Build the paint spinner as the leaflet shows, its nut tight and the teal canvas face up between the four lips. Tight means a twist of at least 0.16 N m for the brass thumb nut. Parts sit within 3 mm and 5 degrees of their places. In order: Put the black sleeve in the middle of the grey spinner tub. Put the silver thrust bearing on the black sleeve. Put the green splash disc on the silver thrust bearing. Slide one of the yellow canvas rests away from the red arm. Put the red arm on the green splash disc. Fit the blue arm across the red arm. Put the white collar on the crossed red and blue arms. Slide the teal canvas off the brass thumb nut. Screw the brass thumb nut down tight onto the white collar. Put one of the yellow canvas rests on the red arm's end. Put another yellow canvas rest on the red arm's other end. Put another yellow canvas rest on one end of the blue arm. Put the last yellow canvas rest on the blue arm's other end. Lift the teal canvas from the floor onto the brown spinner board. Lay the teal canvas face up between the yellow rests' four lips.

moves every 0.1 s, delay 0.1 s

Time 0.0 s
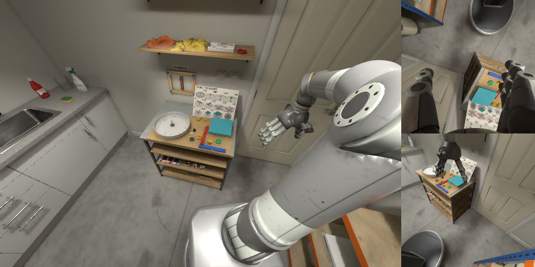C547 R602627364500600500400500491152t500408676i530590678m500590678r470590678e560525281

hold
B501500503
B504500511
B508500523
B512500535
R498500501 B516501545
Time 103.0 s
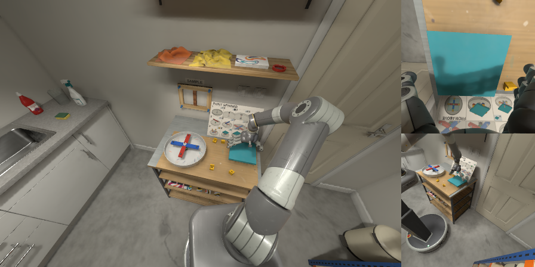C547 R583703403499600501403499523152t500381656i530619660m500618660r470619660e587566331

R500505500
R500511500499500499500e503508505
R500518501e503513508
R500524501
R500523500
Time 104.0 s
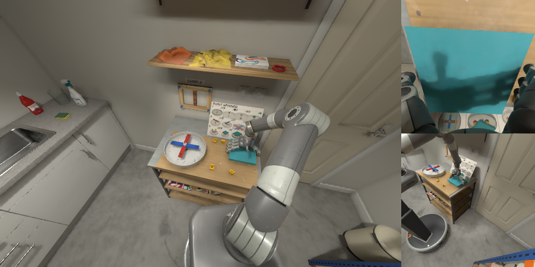C547 R582718403500600500403500524152t500380656i530619660m500619660r470619660e588576337

hold
R500500500
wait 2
Rt500505505i500495503m500495503r500495503
Rt500512511i500487509m500487509r500487509
Rt500513511i500487509m500488508
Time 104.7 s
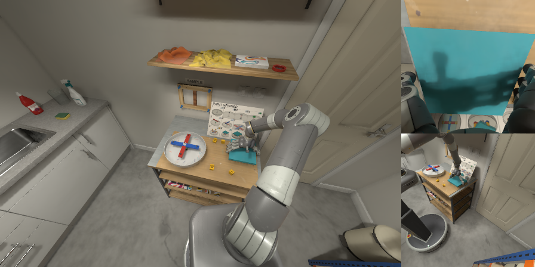C547 R583718403500600500403500524152t500382658i530616661m500616662r470616662e589576337

Rt500508506i500490507m500496503r500490507
Rt500505503i500504497m500505496r500504496
Rt500508505i500503497m500503497r500503497
Rt500512507i500500499m500499500r500500499
Ri500495503r500496503
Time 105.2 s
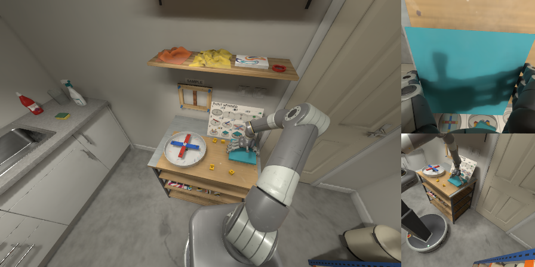C547 R583718403500600500403500524152t500388663i530614663m500614663r470614663e588576337

Ri500493504m500495503r500494504
Rt500507504r500493504
Ri500493504r500493504
hold
Rr500495503
R501501500
R505500499
R510500499500500501500
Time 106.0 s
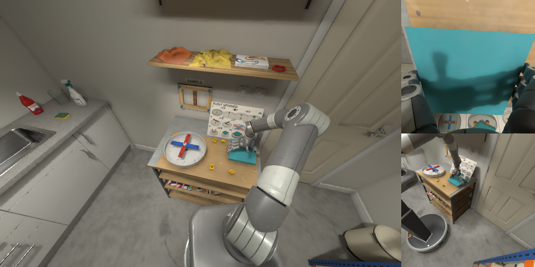C547 R583718403500600500403500523152t500389663i530612664m500613663r470613663e589576337

R519499498501500504500
R525498497502500506500
R528499496502500506500t500507504i500494504r500494504
R527502496501500506500
R527504497501500508500
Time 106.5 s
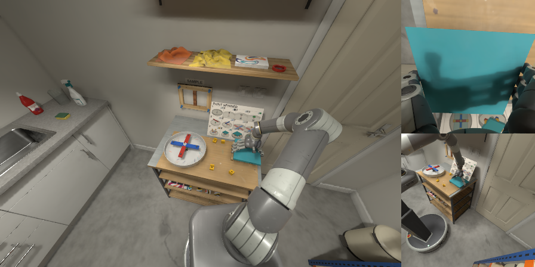C547 R593718402494600502403494523152t500389663i530612664m500613663r470613664e597579331

R528506497503500511500
R529509496504501514500
R529511496503501515500t500506504i500493504r500493504
R528512496503500514500
R525512496503500512500
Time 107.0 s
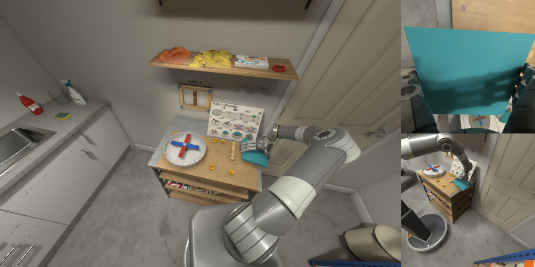C547 R607720401473596506406473523152t500389663i530613664m500613663r470613663e613592320

R519509497502501507500
R512506499501501503500
R505503500
hold
hold
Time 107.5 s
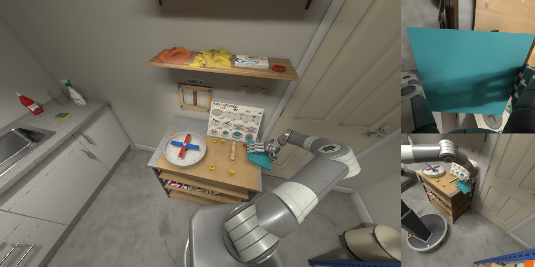C547 R616723399461592509411460522152t500389663i530611664m500612664r470611664e620603315

hold
Rt500505503i500495503m500498501r500496503
Rt500502501i500499501m500499500r500499501
Rt500499499i500501499m500501499r500501499
Rt500498498i500503498m500503498r500502498
Rt500497497i500504497m500505498r500504497
Rt500496496i500505497r500506497
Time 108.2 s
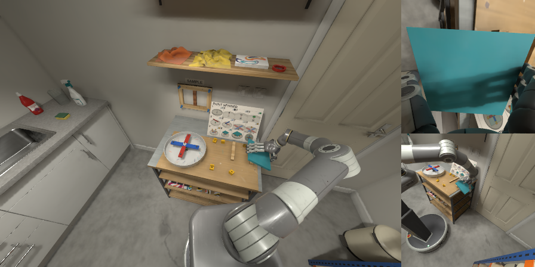C547 R616723399461592509411460522152t500387661i530612663m500612663r470612664e620603315

Rt500495496i500506497m500503499r500506497
Rm500502499
Rt500497498i500502499
Rm500501499
Rt500499499
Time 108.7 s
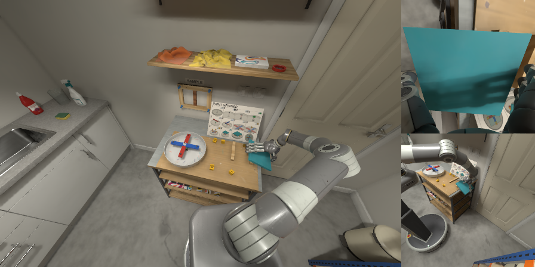C547 R616723399462592509411461522152t500382657i530619660m500618661r470619660e619603315

hold
R500500500
hold
R500500500
hold
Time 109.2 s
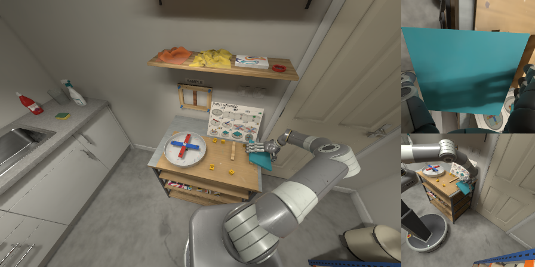C547 R616723399462592509411461522152t500380656i530619660m500619660r470619660e619603315

R500499500500500501500
R501498500501500502500
R502497500501500504500
R503496499501500506500
R503494499502500508500
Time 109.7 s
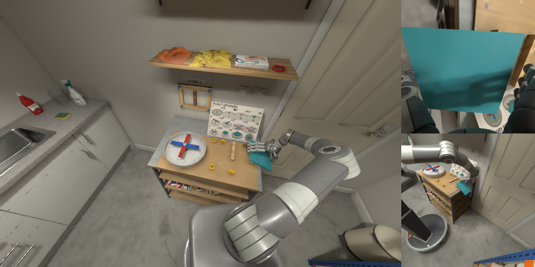C547 R616722399458590510412457521152t500380656i530619660m500619660r470619660e620604314

R504492499503500510500
R505492498503500510500
R505493499502500509500
R504494499502500508500
R502495500502500507500
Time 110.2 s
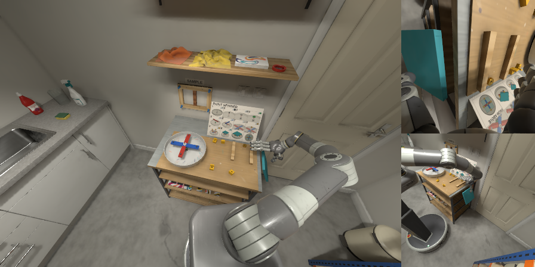C547 R618718398443581514421441519152t500380656i530619660m500619660r470619660e623611311

R499496500501500505500
R496496501
R492496502
R490496502
R491496502
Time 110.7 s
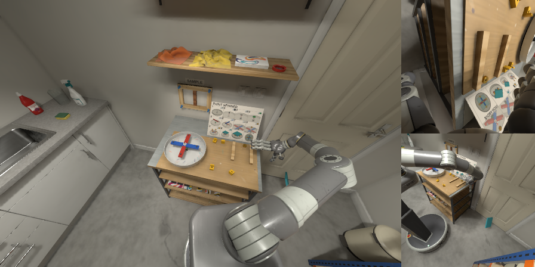C547 R616716399439577515425437518152t500380656i530619660m500619660r470619660e623614310

R492495502
R493496502
R495498501
R497499501
hold
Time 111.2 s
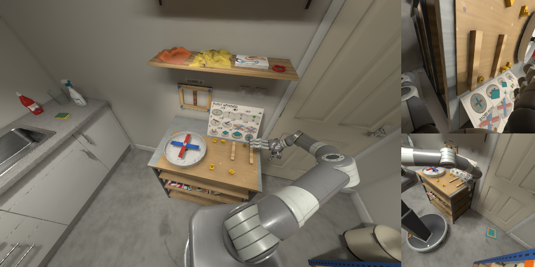C547 R613714400439578515425437518152t500380656i530619660m500619660r470619660e623611310

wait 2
Rt500501501i500499501m500499501r500498501
Rt500507507i500492506m500492506r500492506
Rt500517514i500483512m500483512r500483512
Rt500521517i500483512m500478515r500476516
Rt500522515i500482511m500479513r500479513
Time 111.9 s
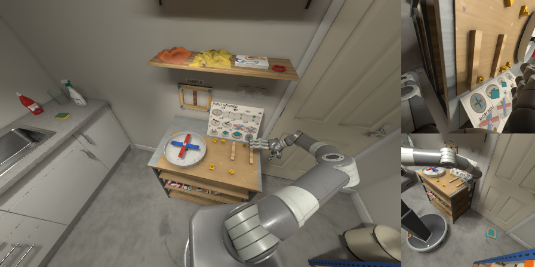C547 R612714400439578515425437518152t500385661i530612665m500612665r470612665e623611310

Ri500485508
hold
Rm500497501
Ri500498501
R500498500t500509500i500490501m500491500r500491500
